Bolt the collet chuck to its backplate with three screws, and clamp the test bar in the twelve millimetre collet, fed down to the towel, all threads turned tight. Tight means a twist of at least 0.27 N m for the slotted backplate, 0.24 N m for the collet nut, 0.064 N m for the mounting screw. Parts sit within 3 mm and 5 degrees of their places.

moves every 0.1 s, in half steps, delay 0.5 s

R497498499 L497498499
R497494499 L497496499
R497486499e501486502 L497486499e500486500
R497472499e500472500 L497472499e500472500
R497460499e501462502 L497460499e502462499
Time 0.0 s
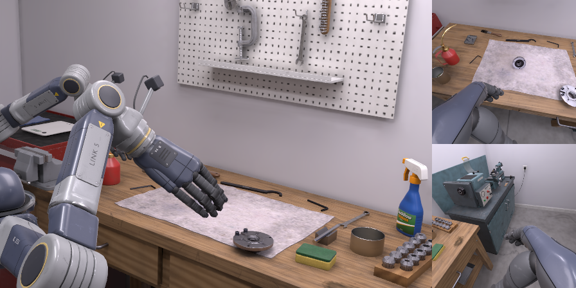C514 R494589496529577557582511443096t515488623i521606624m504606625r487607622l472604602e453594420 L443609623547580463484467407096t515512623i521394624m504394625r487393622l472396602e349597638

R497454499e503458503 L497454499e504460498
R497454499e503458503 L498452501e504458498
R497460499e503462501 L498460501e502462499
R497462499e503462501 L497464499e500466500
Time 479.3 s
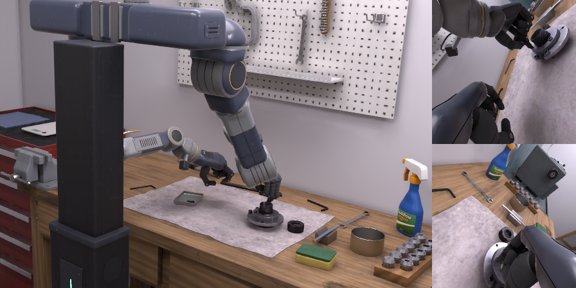C514 R546654659499600500586500448000t521544580i517550625m506544574r490540566l478539560e531608596 L510653692524591534404527496008t517470606i518436608m507457574r490460566l479461560e417619622

R502498499500402500500e475508428
R502498499502398499500e518490439
R504500498502398499500
R507502495500402500500
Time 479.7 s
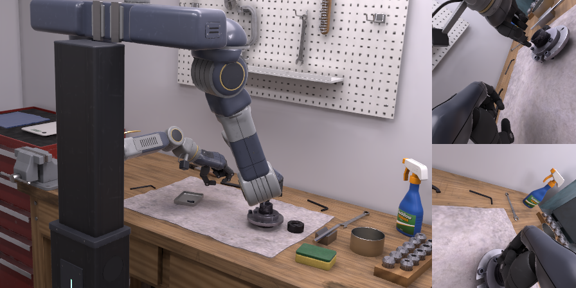C514 R547653658499600499598501519000t521544580i517546624m506544574r490540566l478539560e530613576 L510653691524591534404527496008t517470606i518436608m507457574r490460566l479461560e418619622

R505502496499406503500
R506500498499408503500
R504500500501408502500
R505498502501406502500
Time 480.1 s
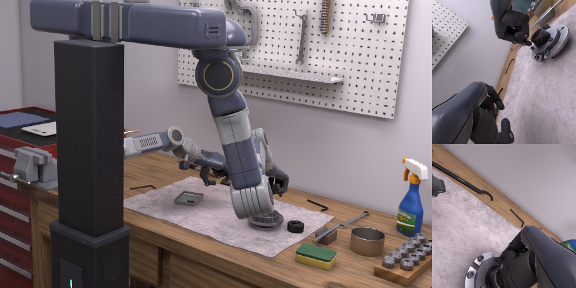C514 R547653658500600499557501582000t521544580i518545624m506544574r490540566l478539560e528615559 L510653692524591534404527496008t517470606i518436608m507457574r490460566l479461560e418619622

R503496503501404502500
R500494506501400502500
R499496509501394502500
R497496510500388500500
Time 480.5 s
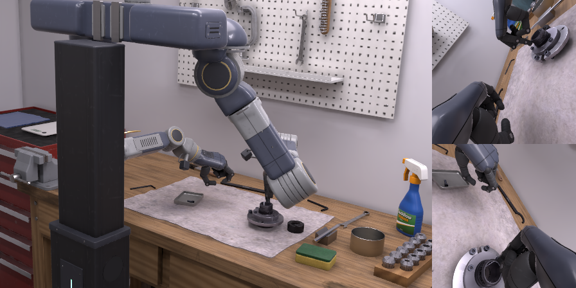C514 R548653658501600499480501598000t521544580i518546624m506544574r490540566l478539560e555598557 L510653692524591534404527496008t517470606i518436608m507457574r490460566l479461560e418619622

R496496510500386500500e497448637
R495496509500388500500e480448636
R496496506500424500500e477468591
R496496502500470500500
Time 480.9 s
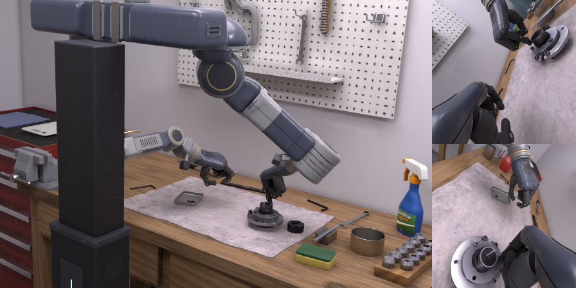C514 R549653659501600500418501558000t521544580i518545624m506544574r490540566l478539560e563589575 L510653691524591534404527496008t517470606i518436608m507457574r490460566l479461560e418619622

R498498496
hold
hold
hold
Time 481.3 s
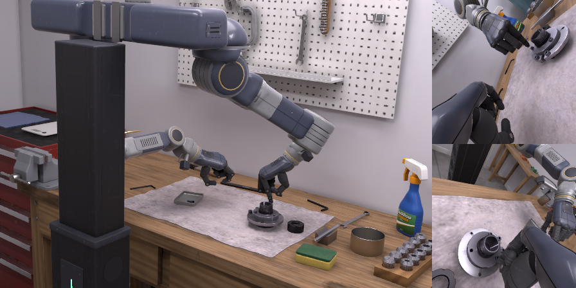C514 R549653661501600500401501486000t521544580i518545624m506544574r490540566l478539560e562581596 L510653692524591534404527496008t517470606i518436608m507457574r490460566l479461560e418618622

R494506500
R489512500
R493512499
R497508499
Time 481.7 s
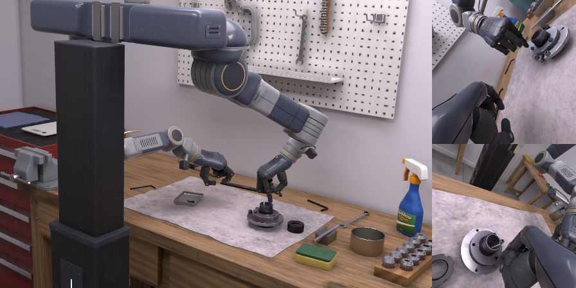C514 R548653661500600500404500473000t521544580i518545624m506544574r490540566l478539560e560579601 L510653691524591534404527496008t517470606i518436608m507457574r490460566l479461560e418619622

R500510496i499505502
R501514491500508500500
R504516488498548501500i499503501
R505518485497592499500i499504501e522540394
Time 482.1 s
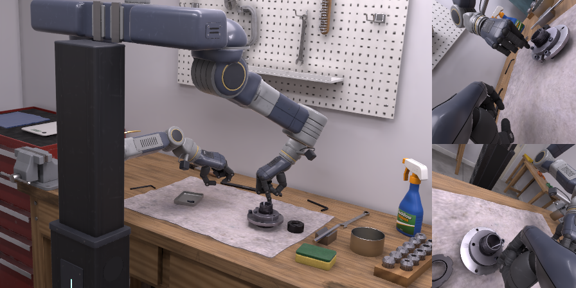C514 R547655661500600500404500473000t521544580i518545623m506544574r490540566l478539560e559580601 L510653692524591534404527496008t517470606i518436608m507457574r490460566l479461560e418619622

R505516485499612498500e514546369
R503516486500616500500e495550370
R500516489500612500500i499505502e479548385
R498516490498604501500e472542404
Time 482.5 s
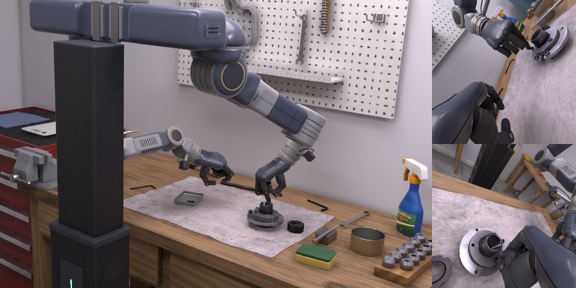C514 R547655661500600501403500476000t521544580i518544623m506544574r490540566l478539560e560581600 L510653692524591534404527496008t517470606i518436608m507457574r490460566l479461560e418619622

R496516491498598501500i499506502
R494518491498592501500i499507502
R493518492498590501500
R491516493498588501500
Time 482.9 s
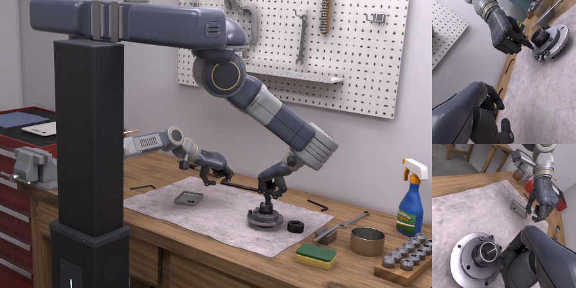C514 R548655660500600500414500550000t521543580i518545623m506544574r490540566l478539560e563589575 L510653692524591534404527496008t517470606i518436608m507457574r490460566l479461560e418618622

R491516495498588501500i499507502
R493514499498594501500i499508502
R493514499496602502500
R493514499496604502500
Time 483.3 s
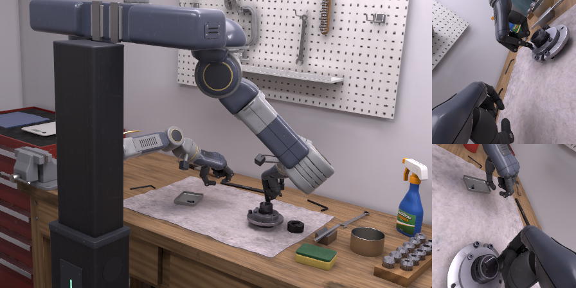C514 R548655659500600500472500596000t521544580i517546624m506544574r490540566l478539560e556597558 L510653692524591534404527496008t517470606i518436608m507457574r490460566l479461560e418619622

R493514499498598501500e478508558
R495516498498596501500i498509502e523492568
R497516499498598501500i499508502e538482588
R496514500498604501500e531476602
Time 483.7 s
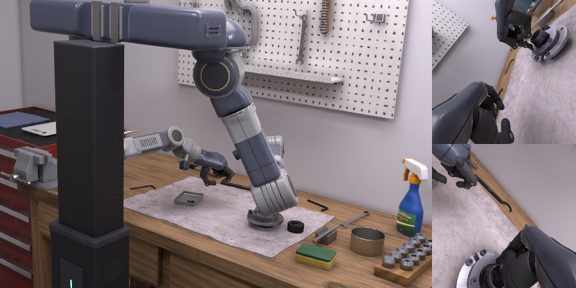C514 R548655659500600501547499588000t521544580i517547624m506544574r490540566l478539560e528615559 L510653691524591534404527496008t517470606i518436608m507457574r490460566l479461560e417619622

R496514502498610501500i499508502e515472611
R496514502498612501500e499468610
R496504500498584501500i498510503
R495488498498538501500
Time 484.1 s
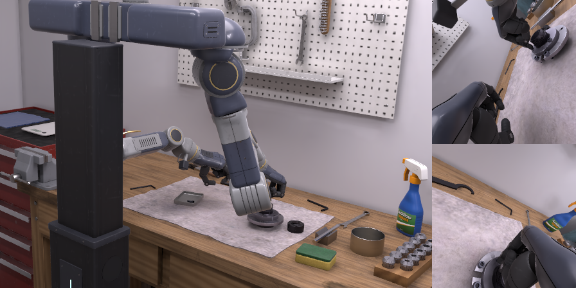C514 R547655659499600501591500541000t521544580i517547624m506544574r490540566l478539560e527615569 L509653691524591534404527496008t517470606i518436608m507457574r490460566l479461560e417619622

R498486494501480502500i498509502
R501490493501424502500
R500496489500396500500i501497499e506528403
R498496490502394499500i501496499e494526395
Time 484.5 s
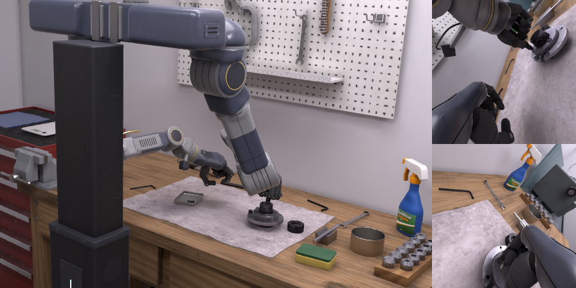C514 R547655659501600501593500462000t521544580i518546624m506544574r490540566l478539560e531609592 L510653691524591534404527496008t517470606i518436608m507457574r490460566l479461560e417619622

R500498494500396500500i500497499e476524398
R502500499500400500500
R503500501502402499500e467512423
R502498499502400499500e500496435
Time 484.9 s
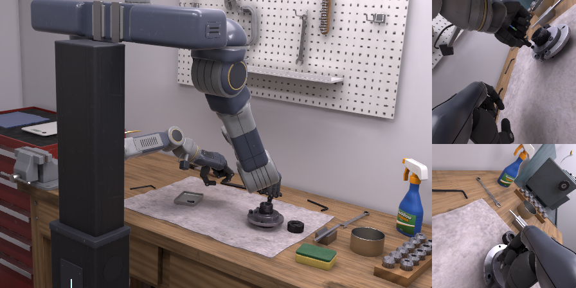C514 R546653660499600500596501472000t521544580i516553626m506544574r490540566l478539560e531610589 L510653692524591534404527496008t517470606i518436608m507457574r490460566l479461560e418619622

R503498497502398499500
R505500496502400499500e598454460
R505504496500404500500
R506502498499406503500
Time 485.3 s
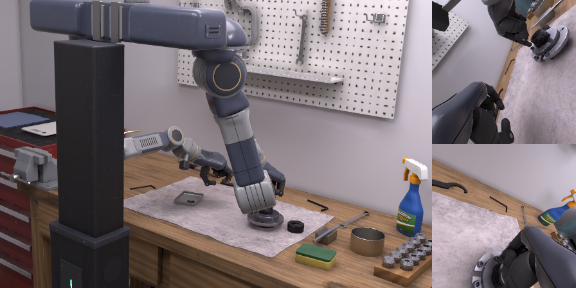C514 R547653658499600499587501549000t521544580i517547624m506544574r490540566l478539560e527615567 L510653691524591534404527496008t517470606i518436608m507457574r490460566l479461560e418619622

R504500500499408503500
R505498502498408501500e571440542
R504496505501406502500
R500496506501402502500
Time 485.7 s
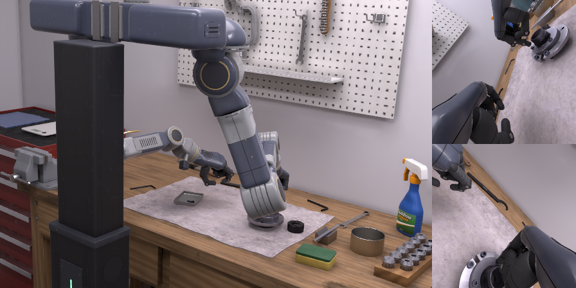C514 R547653658501600500520500598000t521544580i517546624m506544574r490540566l478539560e543607555 L510653692524591534404527496008t517470606i518436608m507457574r490460566l479461560e418619622

R500496506501396502500
R499496509501390502500
R497496510500386500500e505448634
R495498509500384500500e486446640
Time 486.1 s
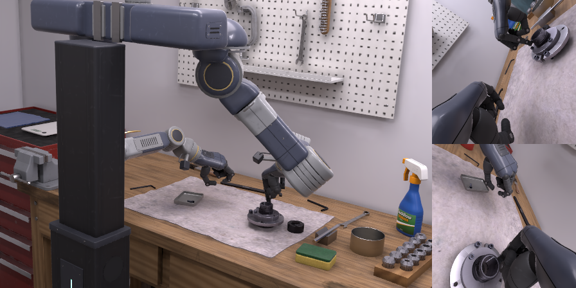C514 R548654658501600499459502591000t521544580i517546624m506544574r490540566l478539560e557596559 L510653692524591534404527496008t517470606i518436608m507457574r490460566l479461560e418619622

R494496507500410500500e475460607
R494496502500458500500
hold
hold
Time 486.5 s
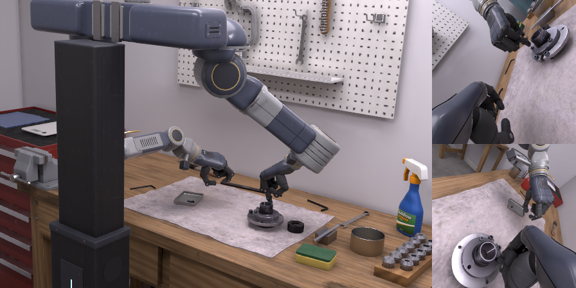C514 R549653659500600499407500536000t521544580i517546624m506544574r490540566l478539560e563587580 L510653691524591534404527496008t517470606i518436608m507457574r490460566l479461560e418618622

hold
hold
R497506499
R498512496
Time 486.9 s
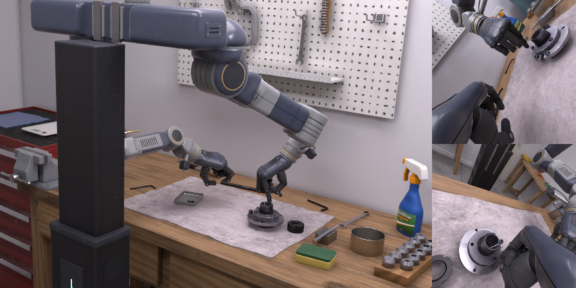C514 R548653661500600500403500474000t521544580i517546624m506544574r490540566l478539560e560579601 L510653692524591534404527496008t517470606i518436608m507457574r490460566l479461560e418619622

R498512496
R498508496
R498512494i500502501
R500516494500508500500
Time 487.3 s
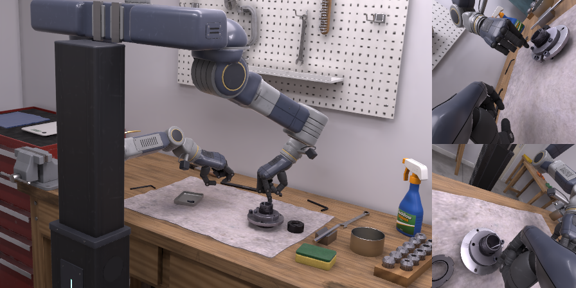C514 R548653661500600500403500474000t521544580i517546624m506544574r490540566l478539560e560579601 L510653691524591534404527496008t517470606i518436608m507457574r490460566l479461560e418619622

R501516491499548498500
R504516488499592498500i499505502e523540391
R505516485500612500500e514548369
R503516486500616500500i499507503e495552370
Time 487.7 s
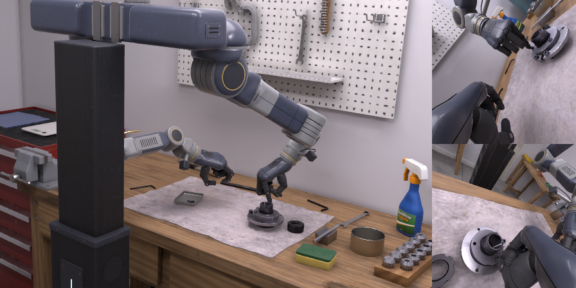C514 R548655661500600500403500474000t521544580i518545624m506544574r490540566l478539560e559580601 L510653692524591534404527496008t517470606i518436608m507457574r490460566l479461560e418619622

R499516487498610501500i499507502e479548385
R498518490498604501500i499508502
R496518491498598501500i499507502
R494518491497592499500i498510503
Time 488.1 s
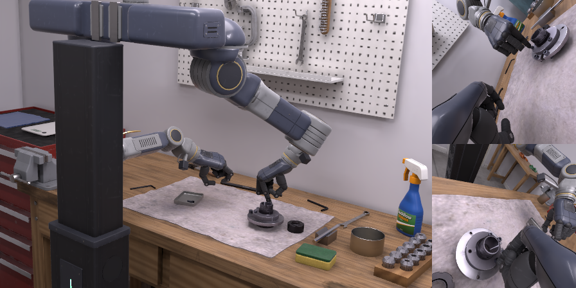C514 R548655660501600500400501509000t521544580i518543623m506544574r490540566l478539560e562584589 L509653692524591534404527496008t517470606i518436608m507457574r490460566l479461560e418619622

R493518492498590501500i498511504
R493518492498590501500i499506502
R493518494498590501500i498510503
R493518499498592501500i498509503
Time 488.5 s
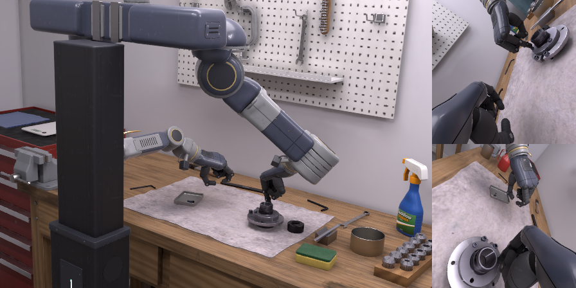C514 R549655659500600500440500580000t521544580i518546623m506544574r490540566l478539560e560593565 L510653691524591534404527496008t517470606i518436608m507457574r490460566l479461560e418619622

R493516499498600501500i499505502
R493516499496604502500i499507502e418534553
R493518499496600502500i499506501e481508560
R496516500498596501500e522494569
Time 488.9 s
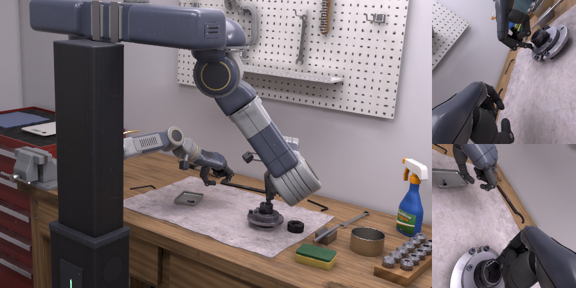C514 R548655658500600500505500600000t521544580i517548624m506544574r490540566l478539560e547604555 L510653691524591534404527496008t517470606i518436608m507457574r490460566l479461560e417619622

R496516500498598501500e535484587
R496516500498602501500e531478602
R494514502498608501500i499507502e516472608
R494514502498614501500e499466610
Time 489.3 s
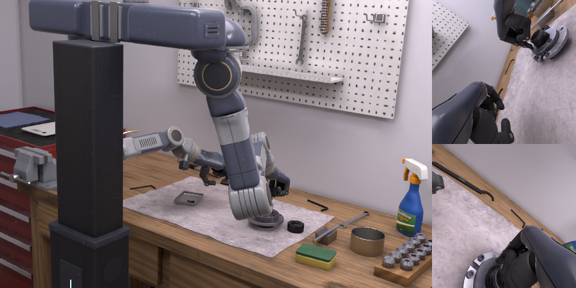C514 R548655658499600501571500570000t521544580i517547624m506544574r490540566l478539560e525616562 L510653691524591534404527496008t517470606i518436608m507457574r490460566l479461560e417619622

R494504502500586500500i499508502e494472580
R494490500500538500500i498509502
R498486496500478500500i498509502
R501488493501424502500i499509502
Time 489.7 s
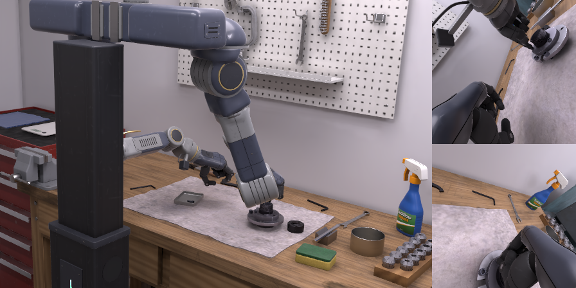C514 R548655659500600501600500504000t521544580i518545623m506544574r490540566l478539560e531613580 L510653691524591534404527496008t517470606i518436608m507457574r490460566l479461560e417619622

R500496489501398502500i500501500e503530402
R497498493500392500500i500498499e492526395
R498498494499396498500i500498499e474524398
R501498497502400499500i500502501
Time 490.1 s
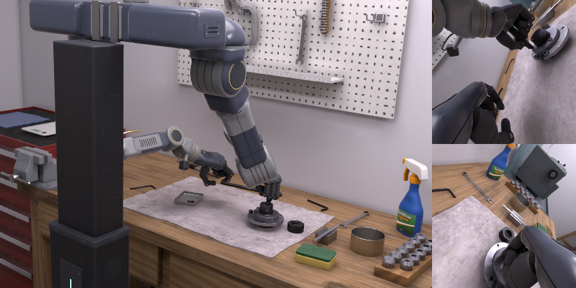C514 R547655659500600500585500447000t521544580i517548624m506544574r490540566l478539560e530607596 L510653692524591534404527496008t517470606i518436608m507457574r490460566l479461560e417619622

R502500499502402499500i500502501e467512423
R502500499502400499500
R504500498500398500500e555476450
R506500498500400500500
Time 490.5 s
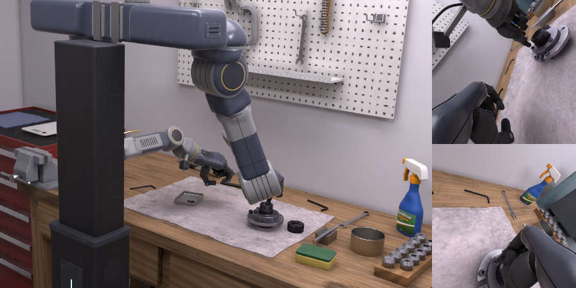C514 R547653658499600500599501513000t521544580i517547624m506544574r490540566l478539560e531613577 L510653691524591534404527496008t517470606i518436608m507457574r490460566l479461560e418619622

R505502496501404502500
R505502496501406502500
R504500498499408503500
R505498502499408503500
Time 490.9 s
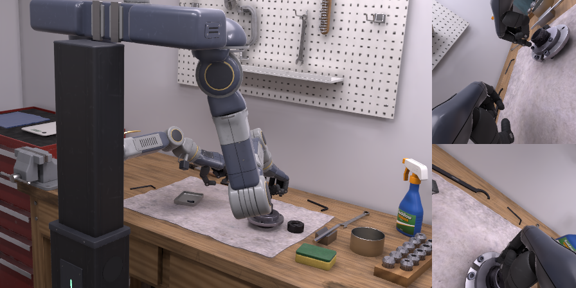C514 R547653658500600499563501578000t521544580i517548625m506544574r490540566l478539560e525616560 L510653692524591534404527496008t517470606i518436608m507457574r490460566l479461560e418619622

R504496505501404502500
R501494508501398502500
R499494509501392502500
R499496509501388502500
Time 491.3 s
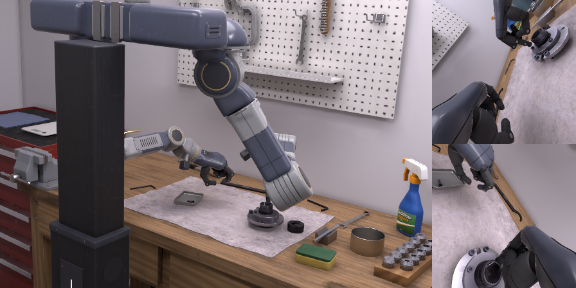C514 R548654658501600499493501600000t521544580i517548625m506544574r490540566l478539560e548603555 L510653692524591534404527496008t517470606i518436608m507457574r490460566l479461560e418619622

R497498508500386500500e500450634
R493498509500384500500
R494496507500414500500
R494496502500462500500
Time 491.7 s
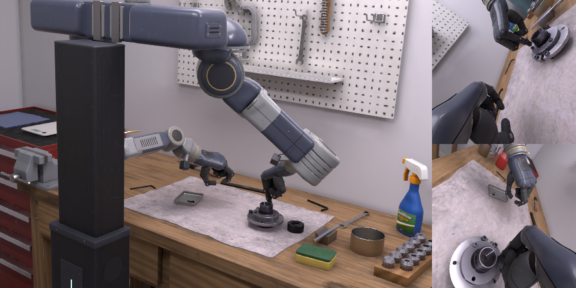C514 R549654658501600499428501569000t521544580i517548625m506544574r490540566l478539560e562591568 L510653692524591534404527496008t517470606i518436608m507457574r490460566l479461560e418619622

R498498496
hold
hold
hold
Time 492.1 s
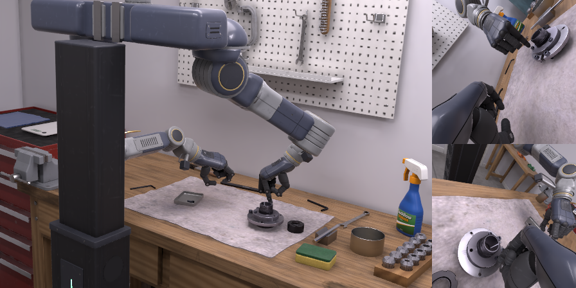C514 R549654660500600500401500490000t521544580i517548625m506544574r490540566l478539560e562581596 L510653692524591534404527496008t517470606i518436608m507457574r490460566l479461560e418619622

R498506501
R499512498
R498512496
R497510497
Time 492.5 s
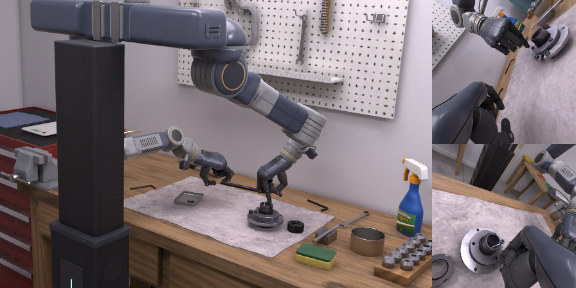C514 R549653661500600500404500473000t521544580i517548625m506544574r490540566l478539560e560580601 L510653692524591534404527496008t517470606i518436608m507457574r490460566l479461560e418619621

R496514495
R496516491502508499500
R499516487499550498500i499503501e519522440
R503518486499592498500e525538393
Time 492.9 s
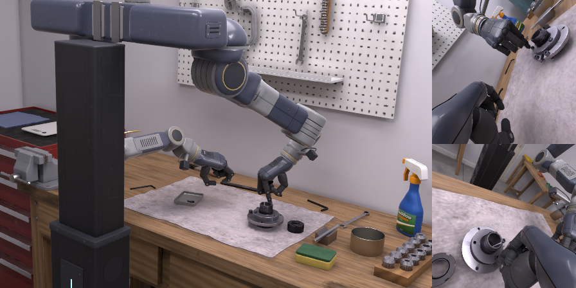C514 R549655661500600500404500473000t521544580i517548625m506544574r490540566l478539560e559580602 L510653692524591534404527496008t517470606i518436608m507457574r490460566l479461560e418619622

R505516485500612500500i499506502e512550370
R503516486500616500500e493554371
R499516487498612501500i499506502e477548386
R495518489498604501500e467542403
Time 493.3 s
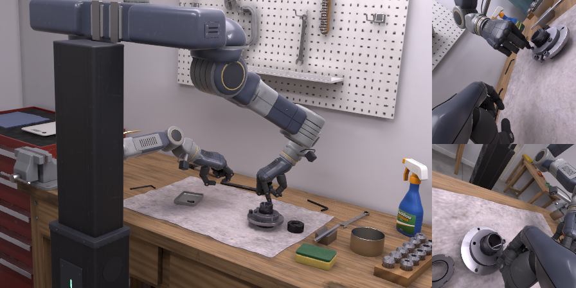C514 R548655661500600500403500476000t521544580i518544623m506544574r490540566l478539560e559581600 L510653692524591534404527496008t517470606i518436608m507457574r490460566l479461560e418619622

R494518491498598501500i499506502
R494518491498592501500
R493518492498590501500i498507502
R493518494498590501500
